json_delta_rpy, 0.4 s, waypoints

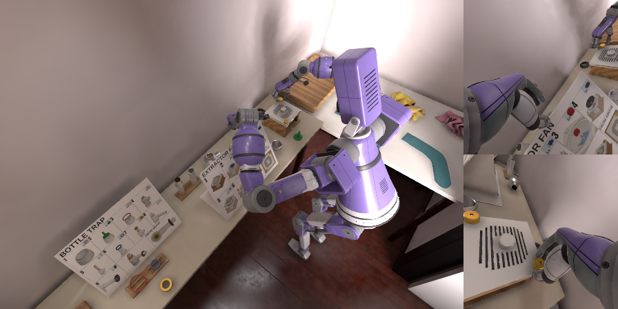R 584 -169 970, -1 0 -100, 57 82 0, 28, tips 15 25 124, 23 68 125, 6 68 125, -10 40 66. L 445 301 1183, 0 0 -100, -95 30 0, 33, tips 15 -23 124, 24 -71 126, 7 -71 125, -10 -40 66. Base. Camera -111 815 2097, 43 -37 -82, -67 -74 -2

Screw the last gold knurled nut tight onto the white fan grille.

{"right": {"position": {"x": 0.2, "y": 0.9, "z": 0.3}, "rotation": {"roll": -0.1, "pitch": -0.4, "yaw": 27.1}, "thumb": {"thumb_x": -0.1, "thumb_y": 0.3, "thumb_z": -0.1}, "index": {"index_x": 0.0, "index_y": -0.1, "index_z": 0.0}, "middle": {"middle_x": 0.0, "middle_y": -0.3, "middle_z": 0.0}, "ring": {"ring_x": 0.0, "ring_y": -0.1, "ring_z": -0.6}}, "left": {"position": {"x": 0.0, "y": -0.2, "z": 0.1}, "grip": 0.35, "thumb": {"thumb_x": -0.1, "thumb_y": -0.1, "thumb_z": 0.0}, "index": {"index_x": 0.0, "index_y": -0.2, "index_z": 0.0}, "ring": {"ring_x": 0.0, "ring_y": -0.1, "ring_z": -0.3}}, "base": {"forward": -0.2, "left": 0.1, "turn_left": 0.0}}
